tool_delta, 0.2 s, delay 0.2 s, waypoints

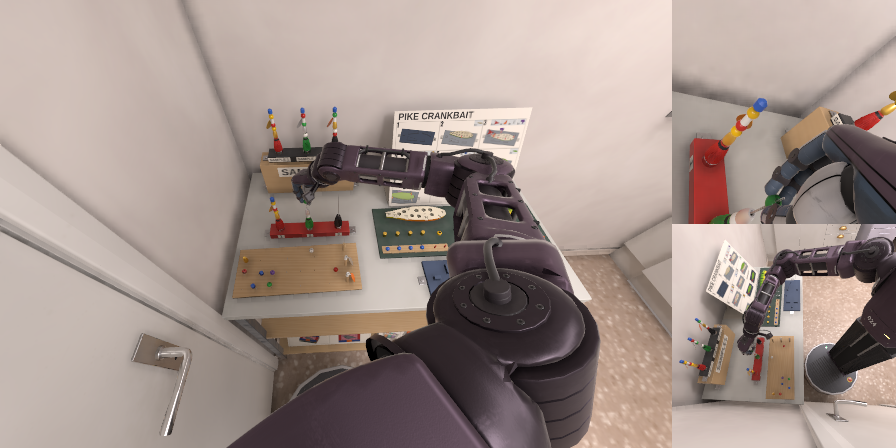R -84 513 454, 0 100 0, -76 0 65, 6, tips 12 29 105, 20 47 105, 6 48 105, -8 34 52, -18 33 47. Base. Head -34 54. Camera 669, 0 81 59, 100 0 0

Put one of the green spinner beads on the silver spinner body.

R500500525500500499494t501505498i500497499m500498499r500500500l500500500 B500500501
